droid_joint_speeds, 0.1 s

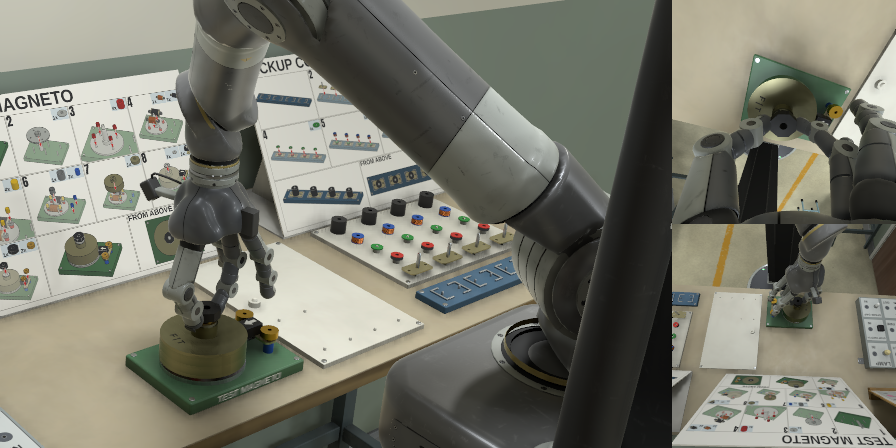R joints -55 48 -62 115 38 60 23, 543 49 94, 1 -3 -100, 26 -97 3, 28, tips 0 -28 175, 30 95 176, 0 24 178, -30 95 176. Torso joints 789. Camera -412 871 778, 62 -68 -40, -70 -71 11

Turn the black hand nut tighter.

[-0.10, 0.23, -0.23, -0.03, 0.13, 0.31, 0.99, 0.91, 0.000, 0.000, 0.000, 0.000, 0.000, 0.000, 0.000, 0.000, 0.000, 0.000, 0.000, 0.000, 0.001]
